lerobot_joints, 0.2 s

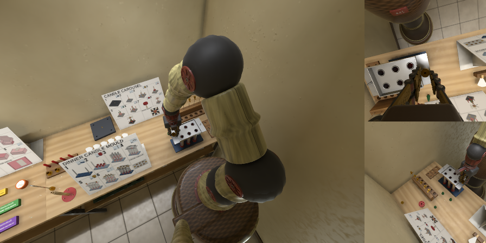R joints -6 -1 45 113 1 23 -164, 418 42 1027, 1 1 -100, 19 98 1, 24. Torso joints 378. Base. Camera 37 164 1853, 45 -22 -87, -43 -90 0
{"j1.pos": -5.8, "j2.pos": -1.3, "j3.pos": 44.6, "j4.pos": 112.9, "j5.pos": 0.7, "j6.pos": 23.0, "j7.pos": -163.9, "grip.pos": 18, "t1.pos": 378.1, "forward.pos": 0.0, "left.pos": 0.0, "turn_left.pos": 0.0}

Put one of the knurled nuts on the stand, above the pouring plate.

{"j1.pos": -5.6, "j2.pos": -1.1, "j3.pos": 44.7, "j4.pos": 112.8, "j5.pos": 1.2, "j6.pos": 22.8, "j7.pos": -164.5, "grip.pos": 11, "t1.pos": 378.1, "forward.pos": 0.0, "left.pos": 0.0, "turn_left.pos": 0.0}
